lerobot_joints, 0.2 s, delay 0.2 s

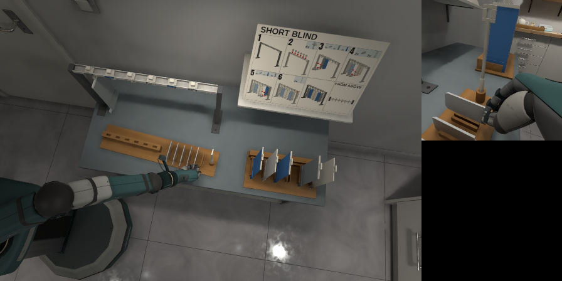R joints -32 65 82 -16 46, 655 408 67, 6 54 -84, 100 -5 4, 0, tips 16 41 124, 21 53 125, 4 52 125. Torso joints 659. Base. Camera 758 190 1316, -4 27 -96, 98 19 1
{"j1.pos": -31.7, "j2.pos": 64.7, "j3.pos": 81.6, "j4.pos": -15.9, "j5.pos": 45.5, "grip.pos": 0, "thumb_x.pos": 15.7, "thumb_y.pos": 41.2, "thumb_z.pos": 123.6, "index_x.pos": 21.0, "index_y.pos": 52.8, "index_z.pos": 124.6, "middle_x.pos": 3.7, "middle_y.pos": 51.9, "middle_z.pos": 125.5, "t1.pos": 658.5, "forward.pos": 0.0, "left.pos": 0.0, "turn_left.pos": 0.0}

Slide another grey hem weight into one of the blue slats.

{"j1.pos": -31.7, "j2.pos": 59.2, "j3.pos": 84.5, "j4.pos": -13.3, "j5.pos": 45.5, "grip.pos": 0, "thumb_x.pos": 21.6, "thumb_y.pos": 82.6, "thumb_z.pos": 97.1, "index_x.pos": 18.6, "index_y.pos": 26.0, "index_z.pos": 108.5, "middle_x.pos": 5.4, "middle_y.pos": 35.3, "middle_z.pos": 115.5, "t1.pos": 658.5, "forward.pos": 0.2, "left.pos": 0.0, "turn_left.pos": 0.0}
